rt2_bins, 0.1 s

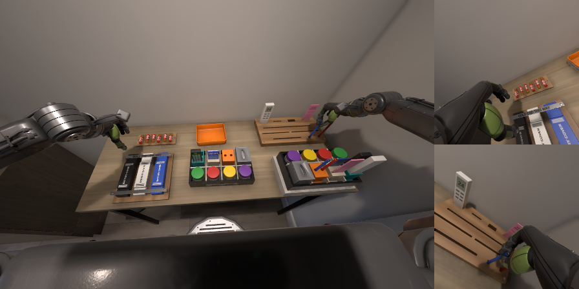R 516 -504 129, -2 3 -100, 100 1 -2, 0, tips 15 38 124, 24 51 125, 7 55 125, -10 41 60, -20 38 55. L 422 311 202, 0 1 -100, -97 -25 0, 57, tips 15 -10 124, 24 -83 126, 7 -83 125, -10 -41 66, -22 -39 60. Base. Head -3 56. Camera 93 -5 620, 56 -3 -83, -6 -100 0

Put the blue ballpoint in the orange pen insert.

0 128 128 135 128 128 128 255 128 128 128 128 128 128 128 128 128 128 128 128 128 128 128 128 128 128 128 128 128 103 128 128 128 128 128 128 128 128 128 128 128 128 128 128 128 128 128 128 128 128
